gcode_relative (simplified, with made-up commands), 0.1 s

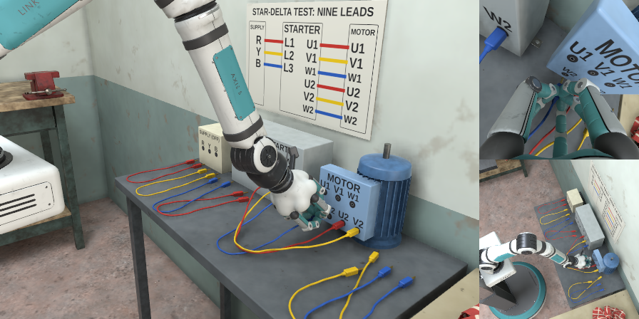R 648 -262 62, 68 -17 -72, -44 -87 -21, 5, tips 0 -10 141, 7 -3 139, 5 7 140, -3 12 142, -11 -9 142. Base. Camera -56 -674 493, 69 63 -35, 68 -74 0

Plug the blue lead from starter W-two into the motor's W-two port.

G91 G1 X1.7 Y-1.4 Z-2.1 A0.0 B0.0 C0.0 S5.3
